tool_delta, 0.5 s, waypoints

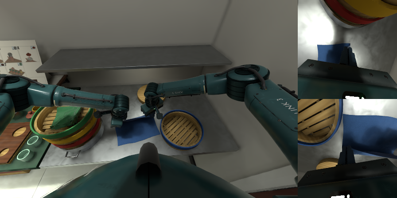R 18 520 374, 1 99 12, -82 8 -57, 2. L -185 512 327, -37 91 20, -7 -24 97, 2. Base. Head 0 46. Camera 609, 0 72 70, 100 0 0

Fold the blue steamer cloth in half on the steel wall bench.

R535515525505495497498 L486456521486499495498 B500500500 E501500
